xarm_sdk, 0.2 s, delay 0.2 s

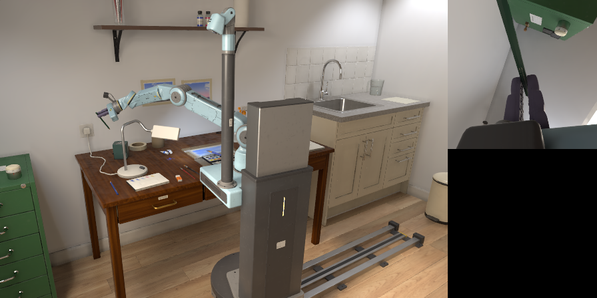R 657 598 302, 22 90 -37, -84 -2 -54, 7. Base. Camera -1258 807 731, 84 -43 -33, -45 -89 1
arm.set_servo_cartesian([657.4, 598.2, 301.8, -124.7, 48.8, -41.3])
arm.set_gripper_position(78)
base.move(0.0, 0.0, 0.0)

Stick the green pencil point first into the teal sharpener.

arm.set_servo_cartesian([712.7, 517.9, 299.6, -118.2, 71.4, -39.9])
arm.set_gripper_position(0)
base.move(0.1, 0.0, 0.0)
